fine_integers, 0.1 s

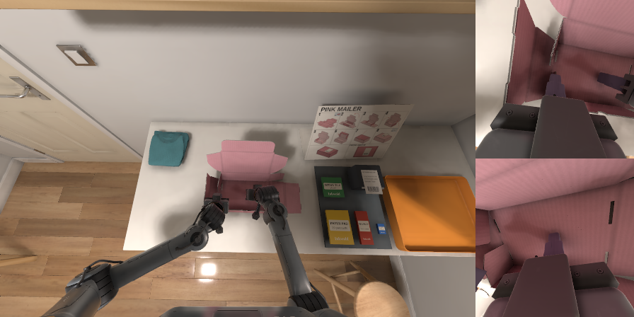R 380 -62 17, 17 25 -95, -1 -97 -26, 0. L 357 83 85, 47 -2 -89, -4 -100 0, 0. Base. Head 0 69. Camera 217 0 932, 36 0 -93, 0 -100 0
38028,-6182,1674,-28738,530,-2486,0,35653,8309,8510,30408,-537,7508,0,0,0,0,6,11994

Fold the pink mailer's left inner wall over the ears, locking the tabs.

37428,-6545,118,-28883,570,-2451,0,35856,8210,10312,30418,-556,7468,0,5,-1,-1,13,11994
